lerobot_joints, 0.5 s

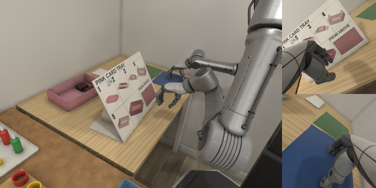R joints 7 13 -24 88 3 -52 19, 588 -198 15, 3 0 -100, 98 18 3, 83, tips 10 -4 133, 25 95 136, 7 97 135, -11 97 132. L joints -10 38 -59 127 -36 -82 84, 361 212 122, 17 5 -98, -94 -30 -17, 30, tips 15 -28 134, 25 -74 136, 7 -74 135, -11 -75 132. Torso joints 940. Base. Camera -43 835 630, 57 -62 -54, -70 -71 7
{"right_j1.pos": 7.0, "right_j2.pos": 12.9, "right_j3.pos": -24.2, "right_j4.pos": 88.3, "right_j5.pos": 2.8, "right_j6.pos": -52.1, "right_j7.pos": 18.9, "right_grip.pos": 80, "right_thumb_x.pos": 9.8, "right_thumb_y.pos": -3.7, "right_thumb_z.pos": 133.1, "right_index_x.pos": 24.9, "right_index_y.pos": 94.8, "right_index_z.pos": 135.6, "right_middle_x.pos": 6.6, "right_middle_y.pos": 96.8, "right_middle_z.pos": 135.2, "right_ring_x.pos": -11.5, "right_ring_y.pos": 97.3, "right_ring_z.pos": 131.8, "left_j1.pos": -9.6, "left_j2.pos": 38.3, "left_j3.pos": -58.7, "left_j4.pos": 127.3, "left_j5.pos": -36.1, "left_j6.pos": -81.8, "left_j7.pos": 84.0, "left_grip.pos": 29, "left_thumb_x.pos": 14.8, "left_thumb_y.pos": -27.7, "left_thumb_z.pos": 134.3, "left_index_x.pos": 24.8, "left_index_y.pos": -73.6, "left_index_z.pos": 135.6, "left_middle_x.pos": 6.7, "left_middle_y.pos": -73.8, "left_middle_z.pos": 135.4, "left_ring_x.pos": -11.4, "left_ring_y.pos": -74.5, "left_ring_z.pos": 131.5, "t1.pos": 940.5, "forward.pos": 0.0, "left.pos": 0.0, "turn_left.pos": 0.0}

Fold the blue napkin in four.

{"right_j1.pos": 6.9, "right_j2.pos": 12.8, "right_j3.pos": -24.1, "right_j4.pos": 88.0, "right_j5.pos": 2.6, "right_j6.pos": -51.4, "right_j7.pos": 18.9, "right_grip.pos": 73, "right_thumb_x.pos": 10.6, "right_thumb_y.pos": 2.9, "right_thumb_z.pos": 133.5, "right_index_x.pos": 25.1, "right_index_y.pos": 96.3, "right_index_z.pos": 135.2, "right_middle_x.pos": 6.6, "right_middle_y.pos": 96.4, "right_middle_z.pos": 134.8, "right_ring_x.pos": -11.5, "right_ring_y.pos": 97.1, "right_ring_z.pos": 131.8, "left_j1.pos": -9.5, "left_j2.pos": 38.3, "left_j3.pos": -58.6, "left_j4.pos": 127.3, "left_j5.pos": -36.0, "left_j6.pos": -81.8, "left_j7.pos": 83.9, "left_grip.pos": 29, "left_thumb_x.pos": 14.7, "left_thumb_y.pos": -27.3, "left_thumb_z.pos": 134.3, "left_index_x.pos": 24.8, "left_index_y.pos": -74.0, "left_index_z.pos": 135.6, "left_middle_x.pos": 6.7, "left_middle_y.pos": -73.9, "left_middle_z.pos": 135.4, "left_ring_x.pos": -11.4, "left_ring_y.pos": -74.7, "left_ring_z.pos": 131.6, "t1.pos": 940.2, "forward.pos": -0.1, "left.pos": 0.0, "turn_left.pos": 0.0}
